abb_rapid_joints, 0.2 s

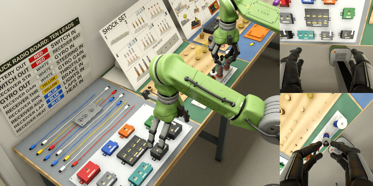R joints -9 -14 79 39 132 132 -81, 510 -133 130, 0 0 -100, -75 -66 0, 21, tips 19 -18 146, 18 18 146, -18 19 146, -18 -19 146. L joints 16 -14 67 63 114 155 -172, 471 311 152, 0 0 -100, 0 -100 0, 126, tips 18 74 147, 18 -74 147, -18 -74 147, -18 74 147. Torso joints 811. Base. Camera 117 815 910, 49 -54 -69, -79 -61 -8
T_ROB_R: MoveAbsJ [-8.5,-13.8,79.1,39.1,132.0,131.6,-80.9], vmax, fine, tool0;
T_ROB_R: g_MoveTo 20.5;
T_ROB_R: Set_thumb [18.5,-18.2,146.2];
T_ROB_R: Set_index [18.4,18.3,146.1];
T_ROB_R: Set_middle [-18.4,18.5,146.4];
T_ROB_R: Set_ring [-18.4,-18.6,146.5];
T_ROB_L: MoveAbsJ [16.3,-14.2,66.9,62.9,114.1,154.9,-172.2], vmax, fine, tool0;
T_ROB_L: g_MoveTo 126.1;
T_ROB_L: Set_thumb [18.4,74.0,146.6];
T_ROB_L: Set_index [18.4,-74.1,146.5];
T_ROB_L: Set_middle [-18.4,-74.1,146.5];
T_ROB_L: Set_ring [-18.4,74.1,146.5];
Set_torso [811.4];
Set_base [0.0,0.0,0.0];

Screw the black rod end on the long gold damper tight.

T_ROB_R: MoveAbsJ [-7.6,-16.7,84.4,34.9,133.9,128.6,-111.0], vmax, fine, tool0;
T_ROB_R: g_MoveTo 20.7;
T_ROB_R: Set_thumb [18.5,-18.1,146.1];
T_ROB_R: Set_index [18.4,19.2,146.3];
T_ROB_R: Set_middle [-18.4,18.7,146.2];
T_ROB_R: Set_ring [-18.4,-18.7,146.4];
Set_base [0.0,0.1,0.0];
